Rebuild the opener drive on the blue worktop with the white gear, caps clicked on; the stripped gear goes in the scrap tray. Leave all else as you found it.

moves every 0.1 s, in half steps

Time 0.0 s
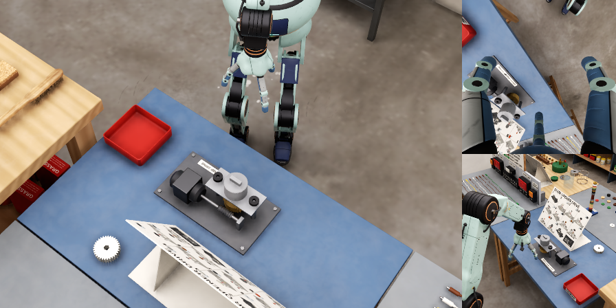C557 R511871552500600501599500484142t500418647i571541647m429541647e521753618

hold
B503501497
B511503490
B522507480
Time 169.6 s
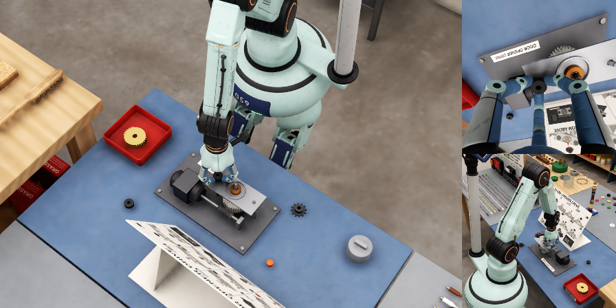C557 R487901497500600500499500400022t500480645i517508646m484509645e499760532

R497502501500616500500
R497502501500616500500
R497502501498618499500
R497502501498618499500
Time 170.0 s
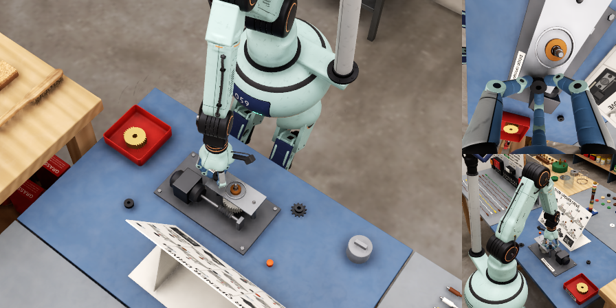C557 R487901498500600500423500436022t500480645i517508646m484509645e499760532

R497502501501618498500
R497502501501618498500
R499502502500618500500
R499502502500618500500
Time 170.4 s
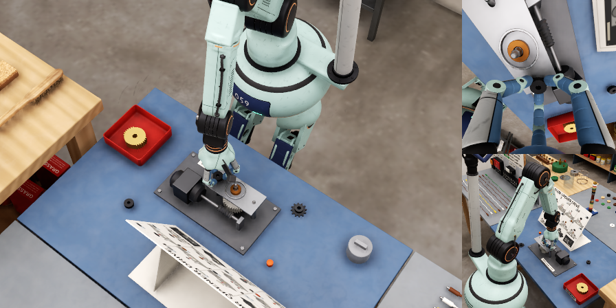C557 R487901498500600500401500517022t500480646i517508646m484509645e499760532

R499502502498620499500
R499502502498620499500
R501502503501616498500
R502502501501618498500t500512495i484495493
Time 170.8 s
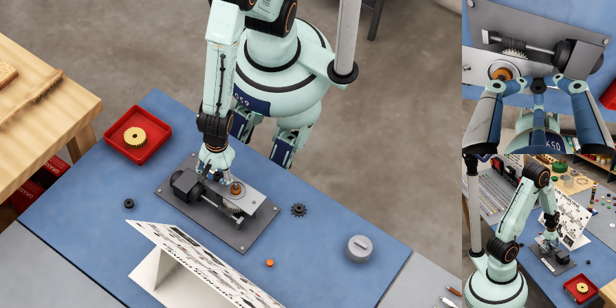C557 R487901498500600499442500581022t500480646i517508646m484509645e499760532

R502502501500610500500
R502502501500570500500
hold
hold
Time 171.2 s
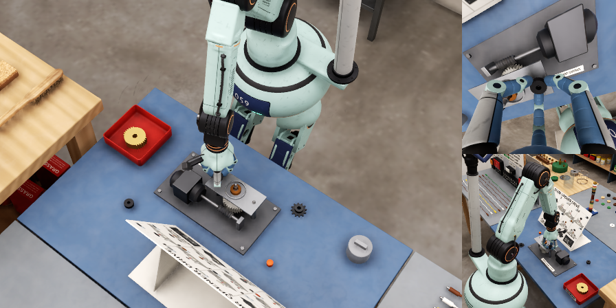C557 R487901498500600500500500600022t500480645i517509646m484509645e499760532

R499502502500502500500
hold
R500500500500500500500
hold
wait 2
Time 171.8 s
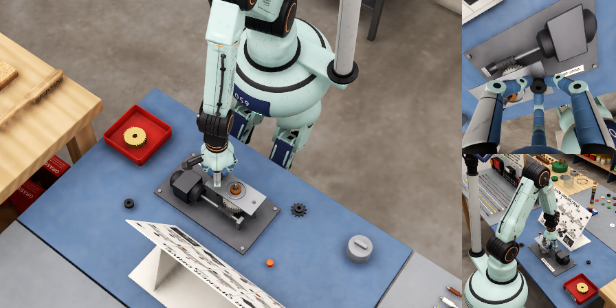C557 R487901498500600499501501600022t500480645i516509646m484509646e499760532

R500502500500496500500t500510496i486495494m511492495
R501502503502494501500t500504499i494498498m505497498
R501502503502488501500t500499500i501500500m499500500
R501504503500478500500t500497500i502501500m498502500
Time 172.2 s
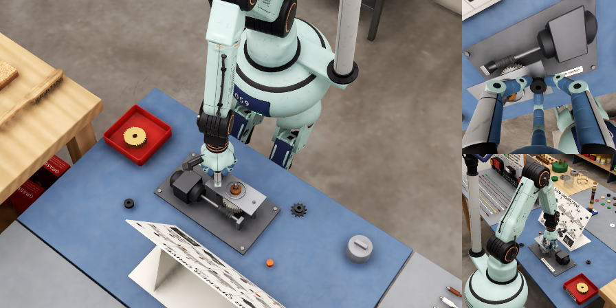C557 R487901498500600500496500600024t500479646i517509646m483509646e499760532

R500504500500452500500t500496500i504502500m496503500
R500502500500424500500t500495500i506504500m494504500
R500500500500400500500t500495500i506504500
R500498500500390500500t500498500i504503500
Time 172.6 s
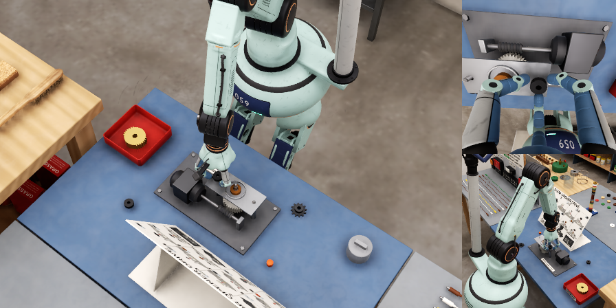C557 R487902498500600500456500590034t500474646i521511646m479512646e499760532

R500498500499384502500m499501501
R500498500499382502500
R500500500502384501500t500500501
R500500500502384501500
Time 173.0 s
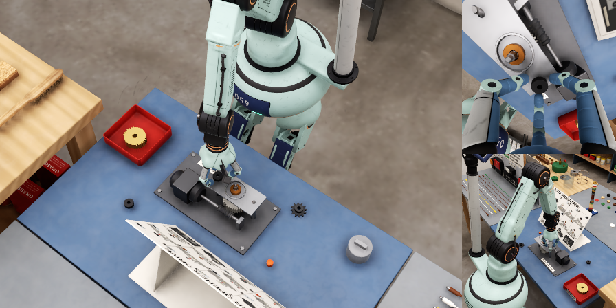C557 R487901498500600500403500524039t500473646i524514646m476513647e499760532

R499500497500382500500
R499500497499384502500
R500500500499384502500
R500498500500382500500
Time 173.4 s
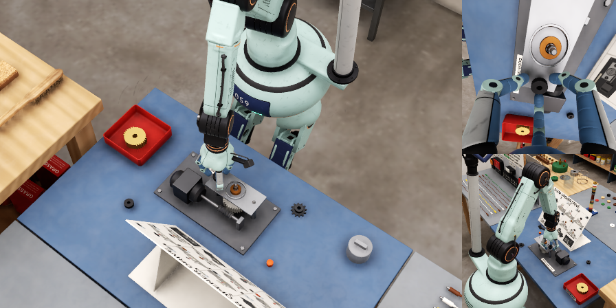C557 R487901498500600500427500432039t500473647i524514646m477513647e499760532

R500498500500384500500
R500500500500382500500
R500500500501384503500
R500500500501384503500
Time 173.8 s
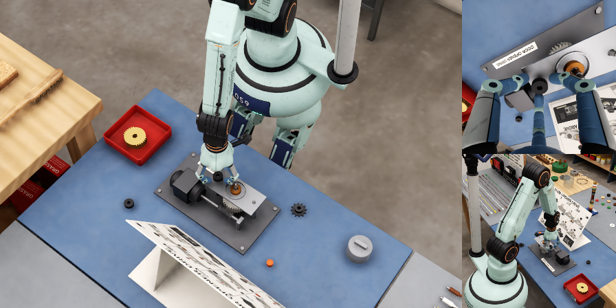C557 R487901498500600500506500400039t500473647i524514646m477513647e499760532

R500500500500384500500
R500500500500382500500
R500500500499382502500
R501498498499382502500
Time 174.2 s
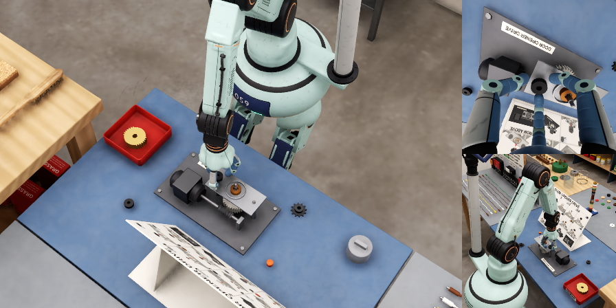C557 R487901498500600500580500440039t500473647i524514646m477513647e499760532

R500498500499382502500
R500500500501384503500
R500500500501384503500
R500500500500382500500t500506500i496498501m505497500
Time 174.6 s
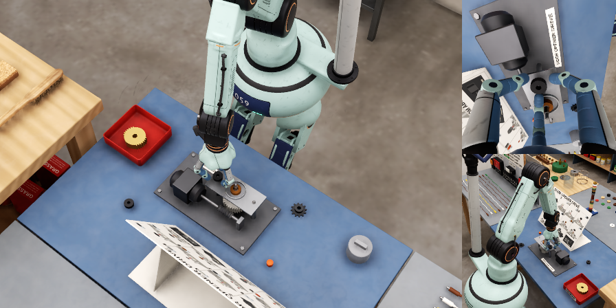C557 R487901498500600500599500513039t500473647i524514646m477513647e499760532

R498500499500382500500
R498500499499390502500t500506500m505497500
R500500500499436502500t500504500i495497500m504498500
R500500500500488500500t500504498i496498498m504498498
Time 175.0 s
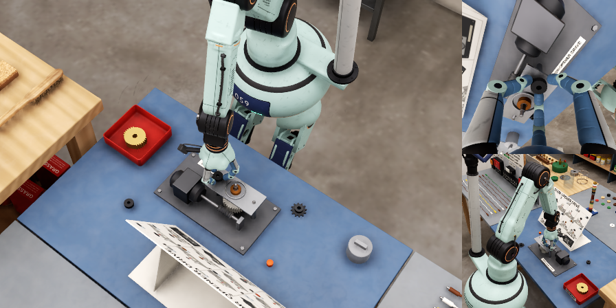C557 R487901498500600500557500582028t500479647i520512647m481510647e499760533

R500500500501548498500t500508496i490494495m510495495
R500500500501594498500t500509496i490494495m511494494
R500498500500614500500t500507497i492496496m509494495
R500498500500616500500t500509497i490495496m511492495
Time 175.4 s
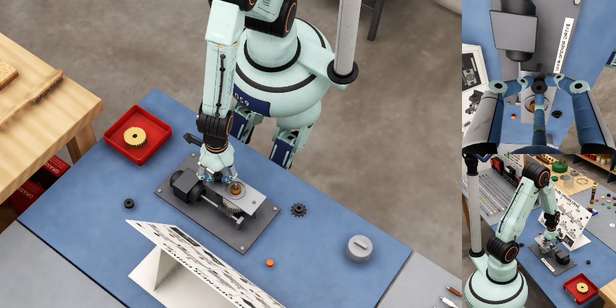C557 R487901498500600500588500548023t500481646i517509646m484511646e499760532

R500498500500618500500t500510495i487494494m513490493
R500498500501618498500t500512495i485493493m514489492
R500498500499616497500t500513493i483492491m516488490
R500498500498616499500t500515493i482491490m518488489
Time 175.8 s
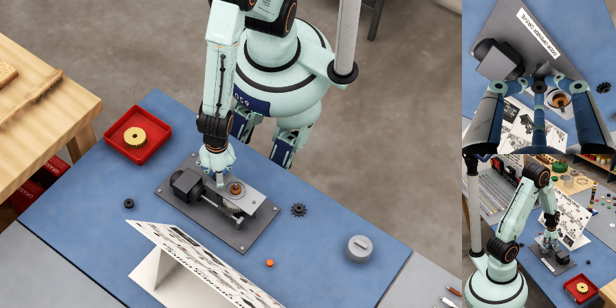C557 R487901498500600500588500453022t500482646i517509646m484510646e499760532

R500498500500616500500
R500498500501616498500m518487489
R500498500501616498500
R500498500500616500500
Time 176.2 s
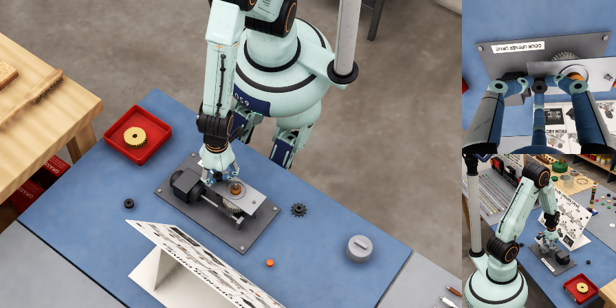C557 R487901498500600500520500402021t500482646i517509646m484510646e499760532

R500498500498616499500
R500498500498616499500
R500498500501616498500
R500498500501616498500
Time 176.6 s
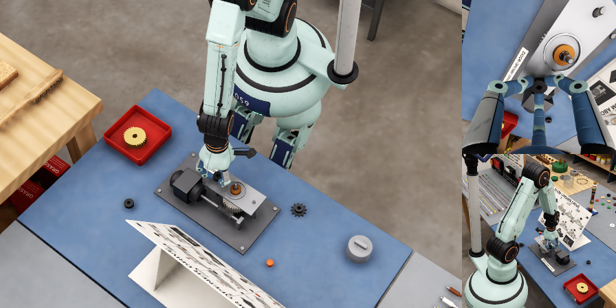C557 R487901498500600500447500415021t500482646i517509645m484510646e499760532

R500498500498616499500
R500498500498616499500
R500498500501618498500
R498498499501618498500m517487490
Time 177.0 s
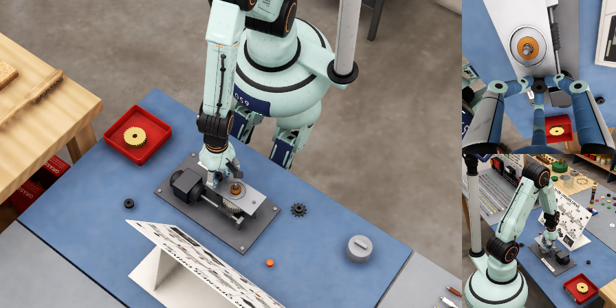C557 R487901498500600500400500496021t500482646i517509645m484510646e499760532

R500498500500618500500
R500498500500616500500
R500498500498618499500
R499498502498618499500t500511495i487494493m513490492
